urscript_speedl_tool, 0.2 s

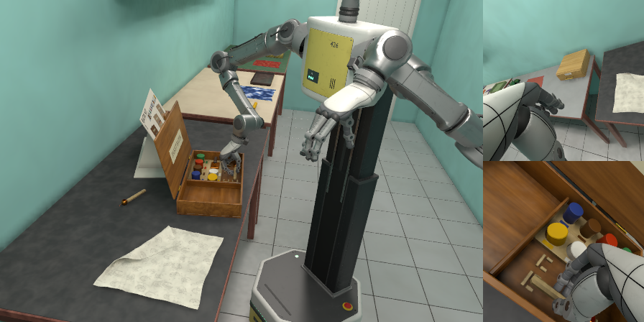R 16 832 1501, 35 94 4, -94 35 1, 9, tips 16 37 134, 26 62 135, 7 62 135, -11 47 60. L 214 349 764, 0 100 0, 86 0 51, 104, tips 9 10 133, 25 -112 135, 7 -113 135, -11 -113 131. Base. Camera 868, 3 46 89, 100 -6 0

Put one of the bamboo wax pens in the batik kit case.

speedl(in_tool([-0.001, 0.010, 0.016, 0.00, 0.01, 0.04]), a=5) # right
rq_move(255) # right
set_thumb([0.000, 0.000, 0.000]) # right
set_index([0.000, 0.000, 0.000]) # right
set_middle([0.000, 0.000, 0.000]) # right
set_ring([0.000, 0.000, 0.000]) # right
speedl(in_tool([0.000, 0.000, 0.000, 0.00, 0.00, 0.00]), a=5) # left
rq_move(0) # left
set_thumb([0.000, 0.000, 0.000]) # left
set_index([0.000, 0.000, 0.000]) # left
set_middle([0.000, 0.000, 0.000]) # left
set_ring([0.000, 0.000, 0.000]) # left
set_base([0.000, 0.000, 0.00])
